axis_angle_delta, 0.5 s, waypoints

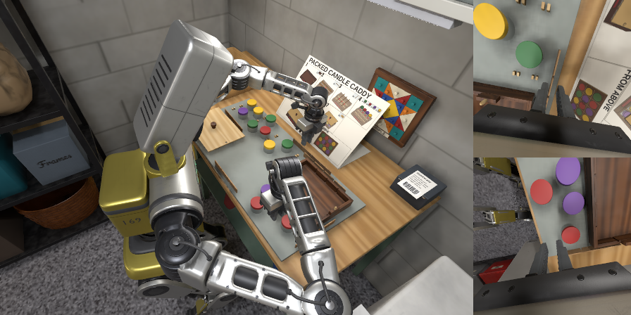R 325 -102 119, 0 0 -100, 95 31 0, 18. L 563 209 76, 0 0 -100, 95 31 0, 18. Base. Camera 117 -467 818, 15 65 -74, 97 -23 -1

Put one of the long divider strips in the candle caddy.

right position: 0.0 0.0 0.0
left position: -0.1 0.1 -3.9
base: 0.0 0.0 0.0
